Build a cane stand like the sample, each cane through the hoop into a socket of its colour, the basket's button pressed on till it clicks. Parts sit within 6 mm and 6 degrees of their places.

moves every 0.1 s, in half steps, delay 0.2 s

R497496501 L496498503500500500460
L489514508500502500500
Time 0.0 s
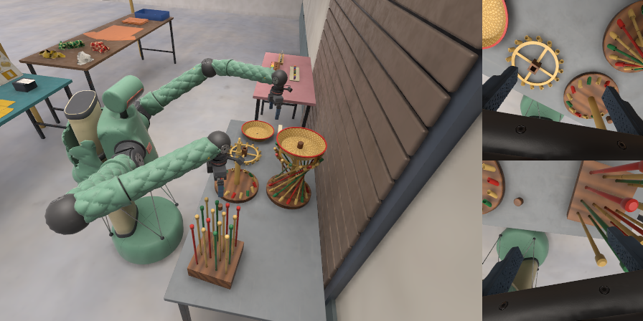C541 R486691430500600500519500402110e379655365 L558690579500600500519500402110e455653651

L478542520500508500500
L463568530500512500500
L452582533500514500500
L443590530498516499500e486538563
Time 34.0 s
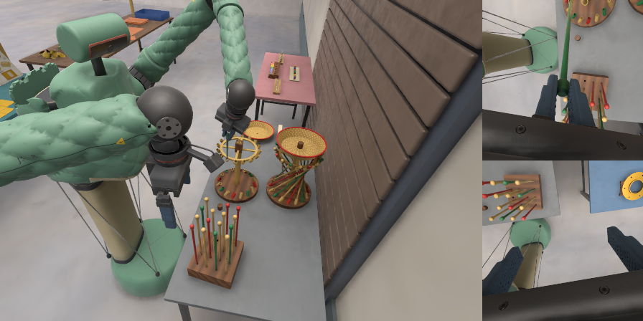C541 R471607338500600500492500400110e351571304 L493637442482594530586530459015e478538542

L495566552e524526515
L495578559e526532519
L496580562e527532517
L497584564e529534518
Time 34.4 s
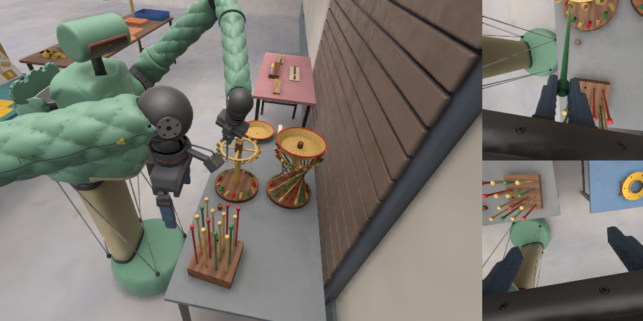C541 R471607338500600500492500400110e351571304 L493649450482594530586530459015e481541546

L496582562e530536516
L494582561e530538516
L495582563e528538515
L496582562e527538513
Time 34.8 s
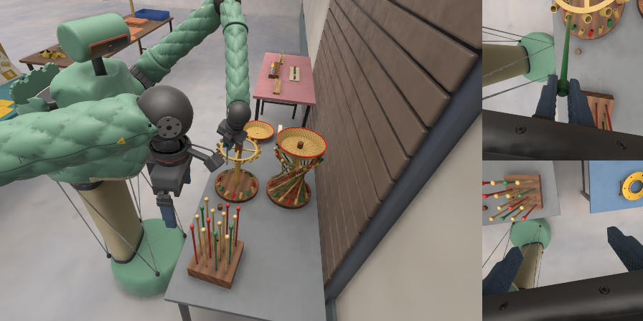C541 R471607338500600500492500400110e351571304 L493667463482594530586530459015e485546552

L495584563e533546518
L494580561e545572538
L497574555e551590557
L498560546e545592556
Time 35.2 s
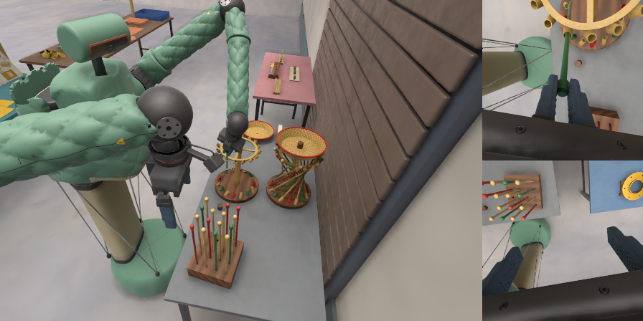C541 R471607338500600500492500400110e351571304 L493686476482594530586530459015e491554558

L497542535e534578546
L497522519e521548520
hold
L496496500
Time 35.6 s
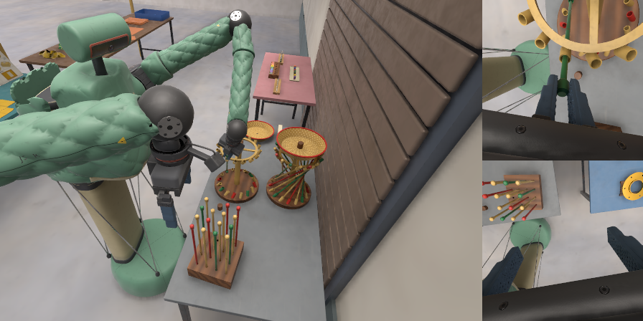C541 R472607339500600500492500400110e351571304 L493700486482594530586530459015e499571570

hold
hold
hold
L500500504
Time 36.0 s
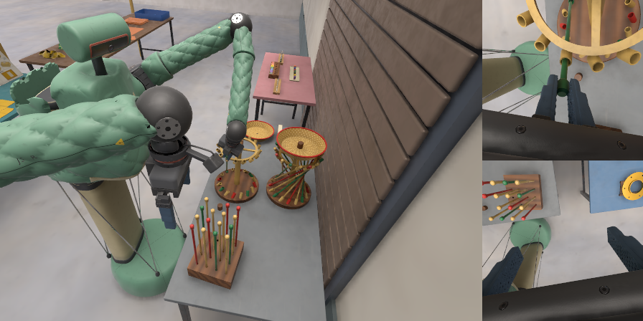C541 R471607338500600500492500400110e350572304 L492700486482594530586530459015e499572571

L500500504
hold
hold
hold
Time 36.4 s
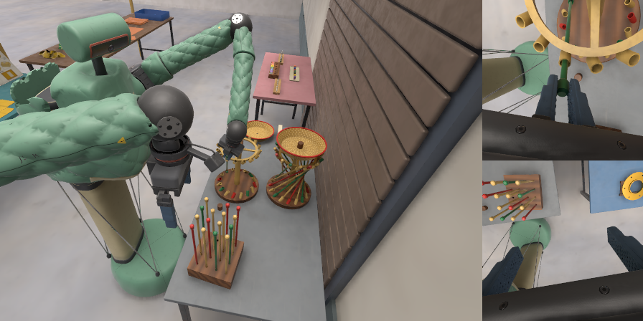C541 R471607339500600500492500400110e351571304 L493701487482594530586530459015e499573571

hold
L498510512
L498524521e516542518
L496530525e521562532
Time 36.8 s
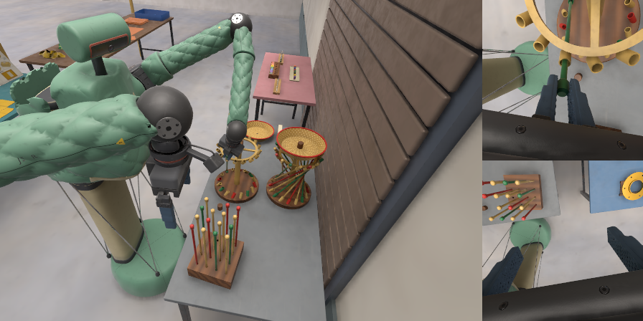C541 R471607338500600500492500400110e351571304 L493701487482594530586530459015e499573571

L497528523500500500513e517552523
L497516514
hold
hold
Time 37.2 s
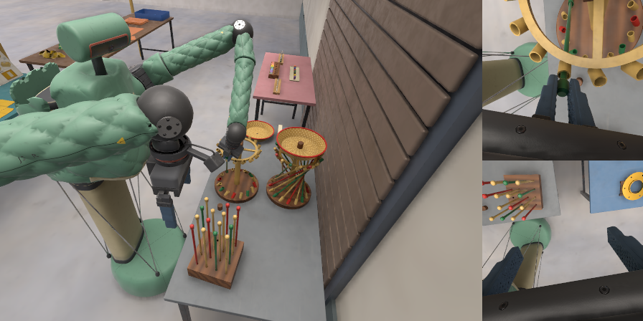C541 R471607339500600500492500400110e351571304 L492707491482594530586530459015e502581577

L497494496
L499476486498498499500
L496458470496496498500
L480452448490490497500
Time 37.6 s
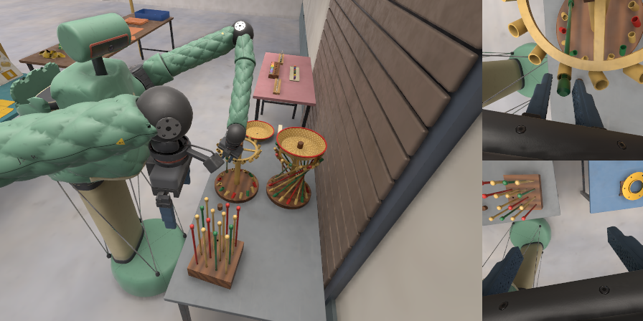C541 R471607338500600500492500400110e350572304 L492707491482594530586530459028e502581577

L466452429485484494500e500482470
L459454416481480494500e500480466
L456456408477476492500e500482466
L460460406477474492500e502486462
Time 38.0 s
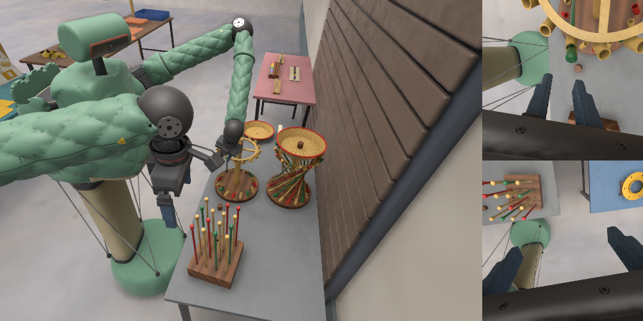C541 R471607338500600500492500400110e351571304 L489698480482596523590525463028e501577574

L465464406477474492500e501486455
L469466401475474491500e503486449
L472470401475474491500e502486442
L479474400475474491500e500484436
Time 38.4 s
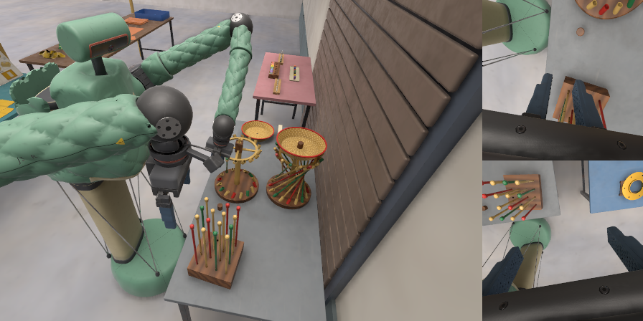C541 R471607338500600500492500400110e351571304 L480690459486599504596515477028e500571566

L484476396473474490500e498482428
L489482399475474491500e497484426
L495488400475476491500e495486420
L498502410479478493500e495492420
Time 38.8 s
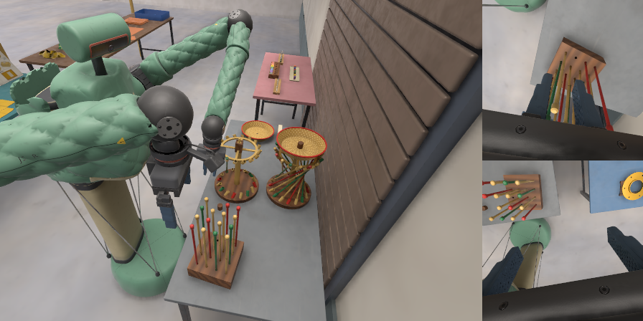C541 R471607338500600500492500400110e351571304 L476684437494599484600506495028e498566553

L500516425481482492500
L501528457488488496500
L501528482495494497500
L501518498496498498500
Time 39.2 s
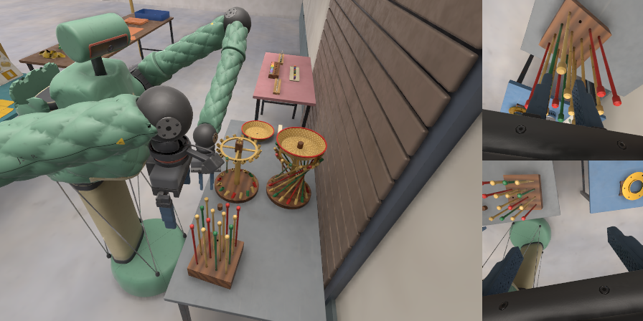C541 R471607338500600500492500400110e351571304 L475685417502595469599501510028e496561536

hold
hold
hold
hold
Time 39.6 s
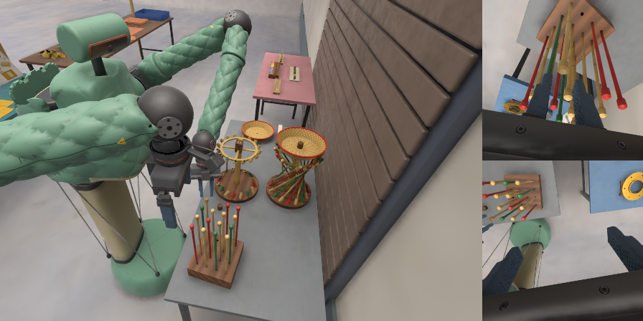C541 R471607338500600500492500400110e351571304 L475689414504594467599500513028e496563532

hold
L497498501
L496498500
hold
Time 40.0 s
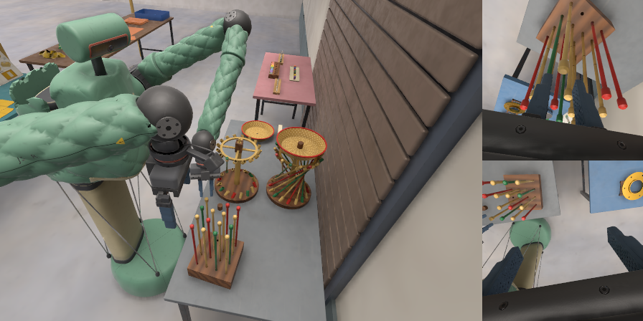C541 R471607338500600500492500400110e351571304 L475689414504594467599500513028e496563532

hold
hold
L496518503
L496540503
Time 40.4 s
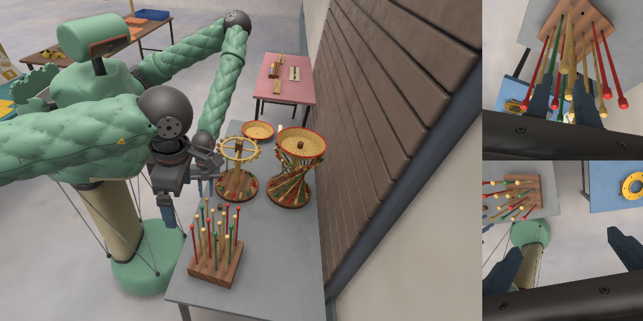C541 R471607338500600500492500400110e351571304 L475689414504594467599500513028e496563532

L498544504e513530471
L500532504
L498516504
hold
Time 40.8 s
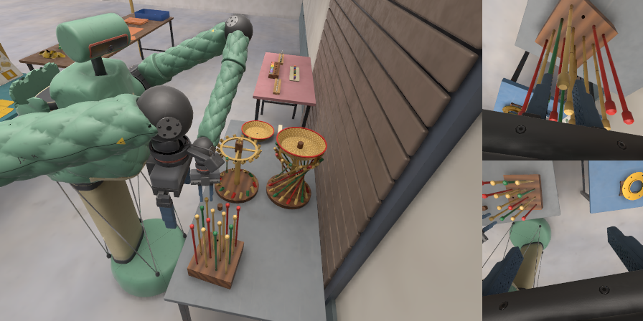C541 R471607338500600500492500400110e351571304 L475697414504594467599500513028e498566529

hold
L495496504500500500480
hold
L499498502
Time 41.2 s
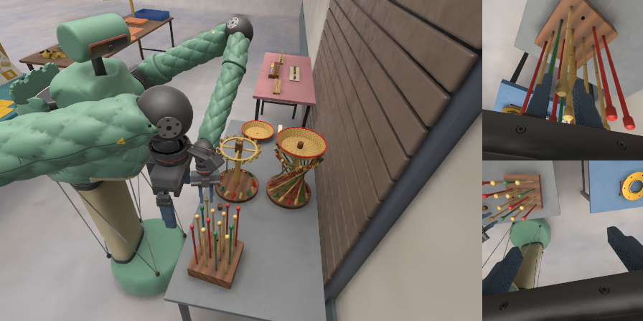C541 R471607338500600500492500400110e351571304 L475699414504594467599500513028e498567528

hold
hold
hold
L496494503
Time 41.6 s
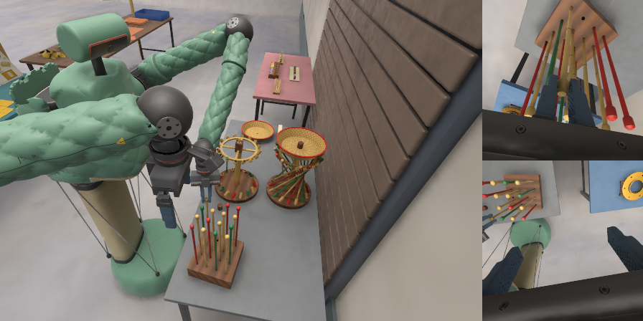C541 R471607338500600500492500400110e351571304 L475699414504594467599500513014e498567528

L496472503
L496442503
L498418504e485470528
L499402502
L501398503
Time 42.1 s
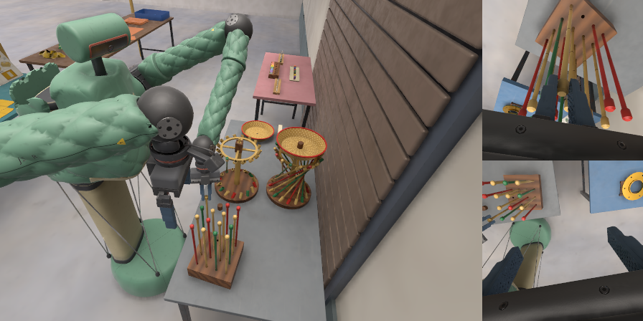C541 R471607338500600500492500400110e351571304 L475693414504594467599500513014e497564530

L510394503502500501500
L525398504505498503500
L543406505508496502500e498496529
L563420509512494504500e501502519
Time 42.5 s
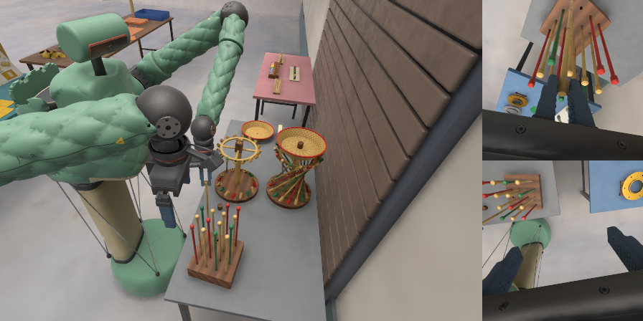C541 R471607338500600500492500400110e351571304 L476671414504595468599500513014e493556541

L576436514516494504500
L584442521519494506500
L585444528523492508500
L583444536526490507500
